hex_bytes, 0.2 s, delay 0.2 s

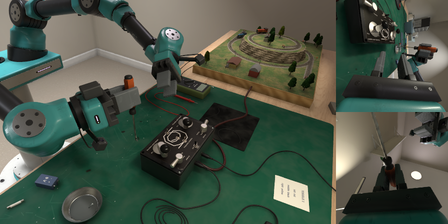R -67 258 405, 85 -11 51, -49 17 86, 17. L 10 331 560, -2 37 -93, -45 -84 -32, 32. Camera 465, 3 60 80, 100 -4 0

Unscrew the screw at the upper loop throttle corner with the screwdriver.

7B99918617DB7F8845FF46A990B71B70A7AF388A86
